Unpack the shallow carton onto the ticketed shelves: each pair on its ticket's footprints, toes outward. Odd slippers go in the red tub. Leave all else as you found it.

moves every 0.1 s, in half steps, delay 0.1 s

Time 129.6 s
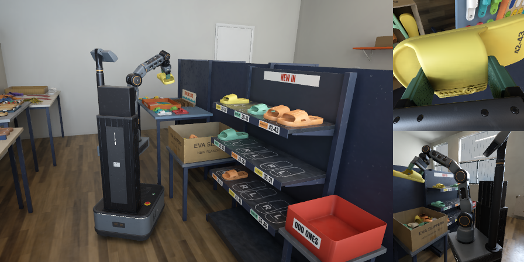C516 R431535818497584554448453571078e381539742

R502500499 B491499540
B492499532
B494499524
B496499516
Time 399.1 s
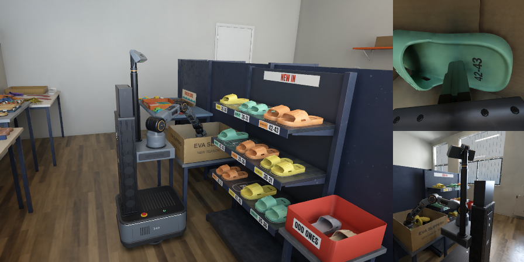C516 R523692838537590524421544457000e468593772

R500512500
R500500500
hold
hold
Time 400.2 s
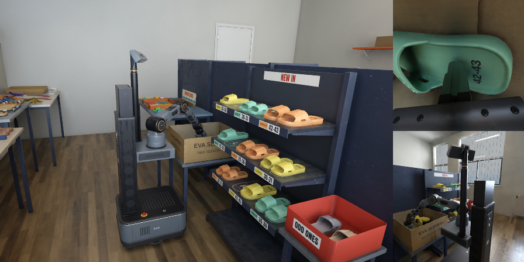C516 R522693838537590523421544456000e468593772

R465502473
R461502469
R457502465
R453502463
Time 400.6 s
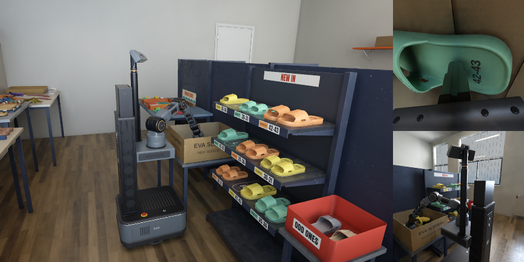C516 R515693832537590523421544456000e465587771

R451502462
R449502462
R449502462
R451502464
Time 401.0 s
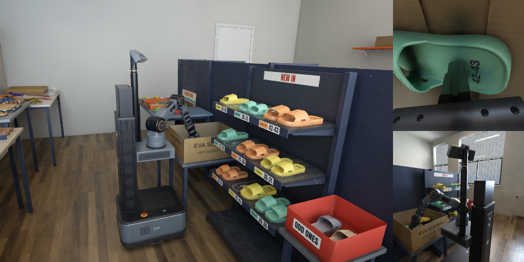C516 R504693824537590523421544456000e461579770

R453502463
R457504467
R461502471502500500500
R467502473
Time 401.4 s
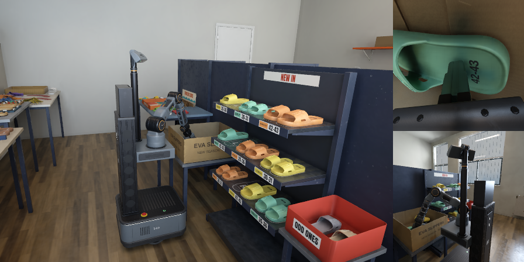C516 R494693816537590523421544456000e457574768

R471502479
R484502487
hold
hold
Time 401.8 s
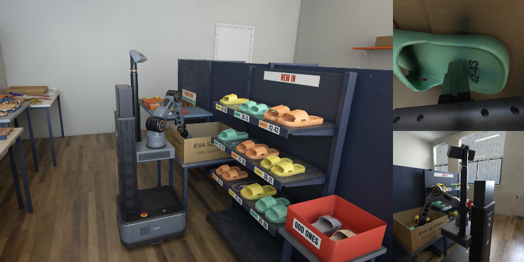C516 R488693812537590524422544456000e454571767

R508482504500502500540
R518460505502504496540
R522444509504506494540
R526440509504506494540
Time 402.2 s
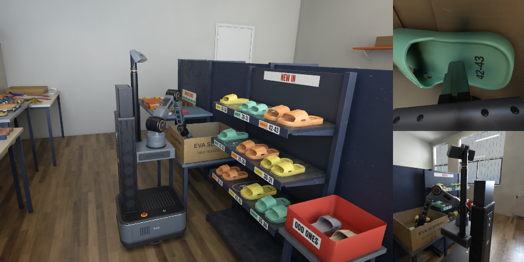C516 R490689812539589524422545458000e454569766

R542436511500510492540
R560436510496516488540
R568442508488522492540
R570452504482524499540
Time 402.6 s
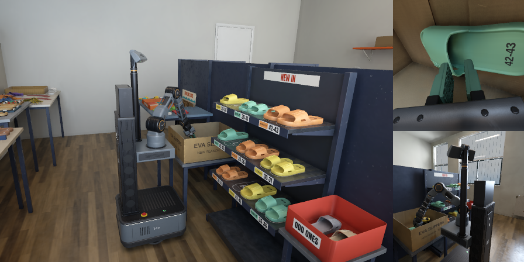C516 R498675814546586520422550464025e453563761

R562466500478522513540
R548480499479518527540
R532496503481510541540
R520512509488502550533
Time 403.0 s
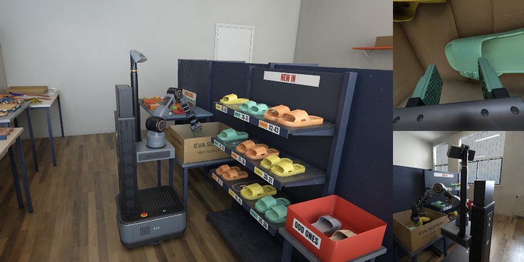C516 R512667815541591500413539471061e458566761

R512526516500494558500
R507532520510488562500
R503530522518484557500
R501526522521482547500
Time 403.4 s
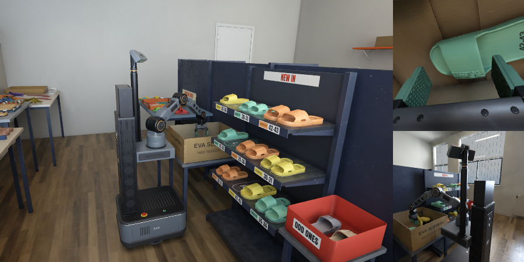C516 R515671818500600498406500467094e469578763

R501520518521486535500
R502516512517490525500
R500508506510494514500
R500502502
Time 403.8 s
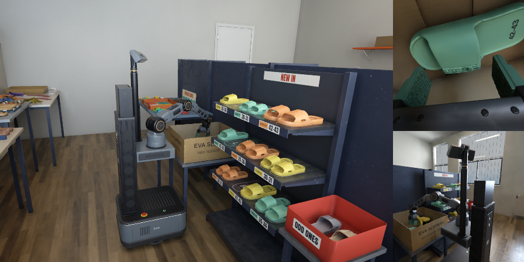C516 R515676822472595511413479456094e478589763

hold
R500500500500500500500
R500504500
R494520504502500500500
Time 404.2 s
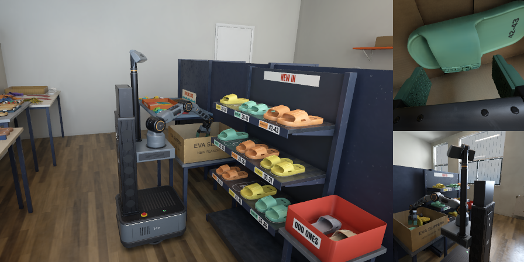C516 R515676823470594512414478454094e478590763

R486536508502498500500
R484540508502498502500
R488534506
R490530504
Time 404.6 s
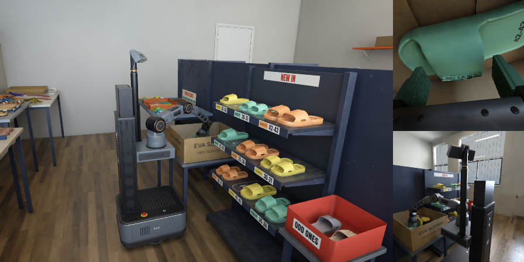C516 R513683824469594513414478453094e478593764

R490524502
R494514502
R498506500
hold
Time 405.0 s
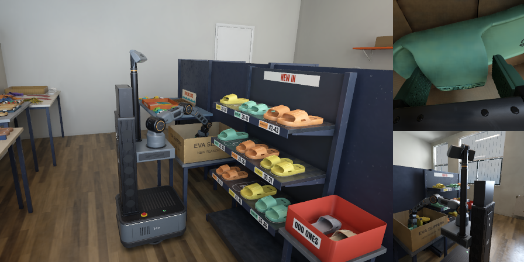C516 R511688825469594513414478453094e478596765

R500500500500500500460
R500498500500500500460
R500498500500500500460
hold
R500500500500500500460
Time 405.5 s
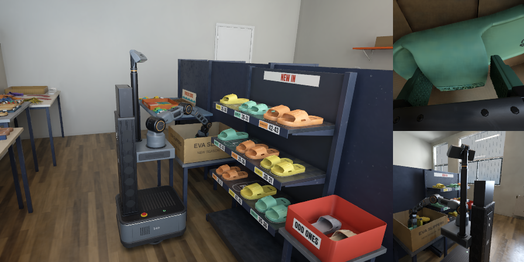C516 R511688825469594513414478453084e478596765

R500500500500500500490
R500496500500500500490
R502478498500500500490
R502454498
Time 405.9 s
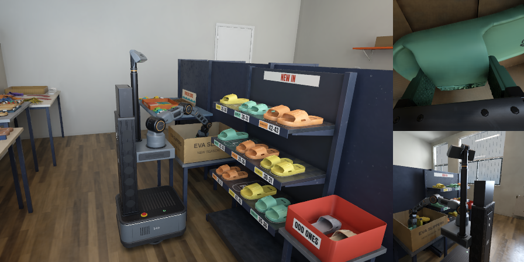C516 R511687825469594513414478453078e478596765

R502436498
R502434498
R500456496
hold
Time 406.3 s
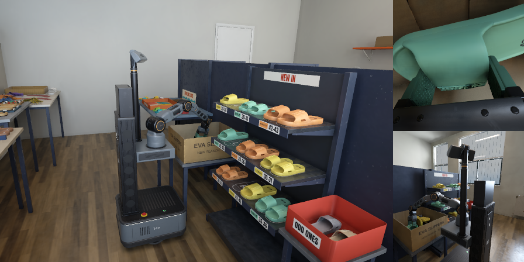C516 R512676824469594513414479453078e477588763

hold
hold
R502470500
R502436498
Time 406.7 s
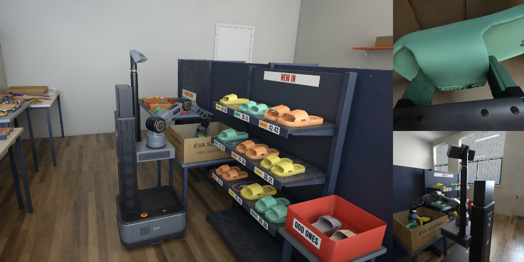C516 R512673824469594513414478453078e476587763

R504406494500502500500
R506390490500504500500
R505378482498510502500
R503374468496518502500
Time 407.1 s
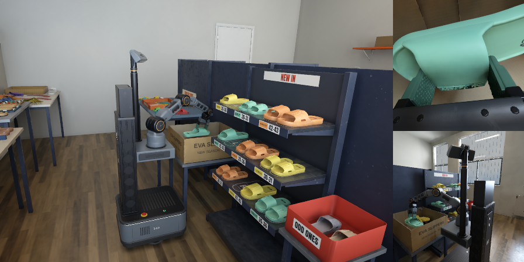C516 R513652822470594514413479455078e474578759

R502380450494528504500
R500392432494538504500
R499414416492548506500
R497430404492554506500
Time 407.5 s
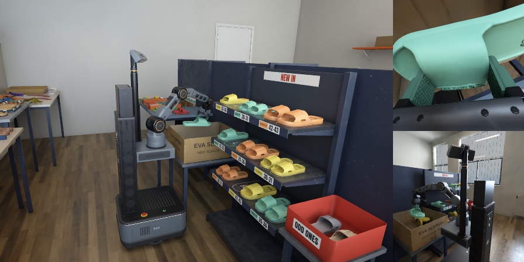C516 R513628811471594518406475478078e468562748

R495446398492558508500
R491454392492560508500
R489464388492560508500
R486472386490562506500
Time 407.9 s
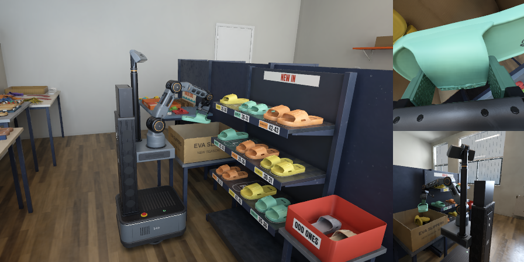C516 R511616788475594524407470521078e458548732

R484478382488562506500
R482482380488564506500
R484488380488566506500
R486494380486566506500
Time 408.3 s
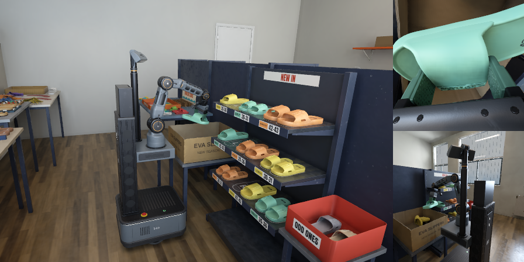C516 R508612763484595527429469563078e444541718

R490498380486566506500
R494500380486568504500
R500500380488570502500
R504502382490570500500
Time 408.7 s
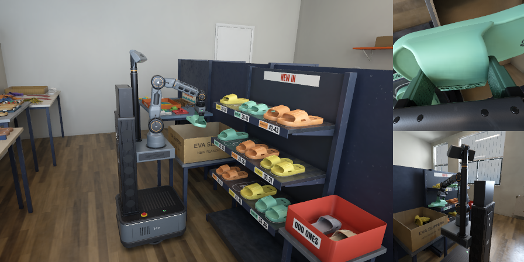C516 R506611738493597524470475592078e431538711

R506506382492568498500
R506508382494568496500
R508510380496568492500
R508514380498566490500
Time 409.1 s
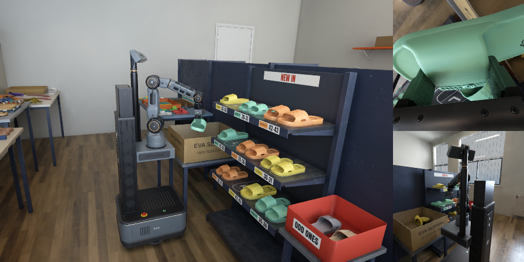C516 R507612713506598520519479596078e424538710

R506516382498566488500
R502520384498568486500
R500526386495572482500
R501530388495572482500
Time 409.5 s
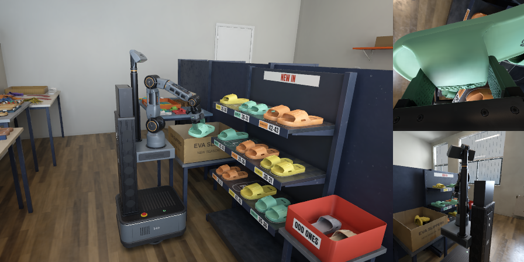C516 R508616688524597511561476576078e422538711

R505534400495570480500
R513536418495562482500
R525530455496542486500
R534522487498522492500
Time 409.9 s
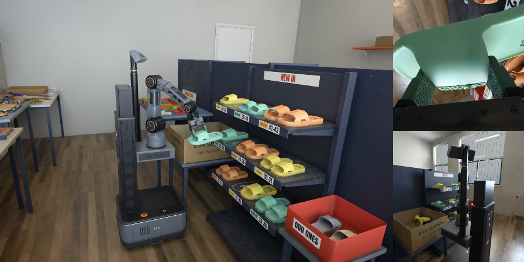C516 R510623669537593493586469540078e425538710

R526512501
hold
hold
hold
R522504509
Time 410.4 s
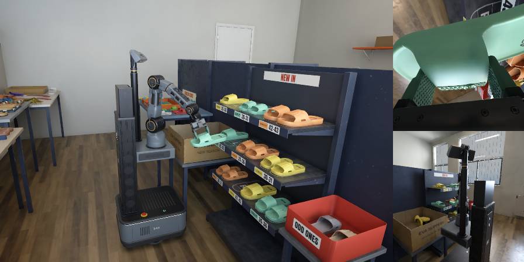C516 R514625668539592490588467535078e429538708

R547506521
R567510532500502498500
R575510538
R581510540
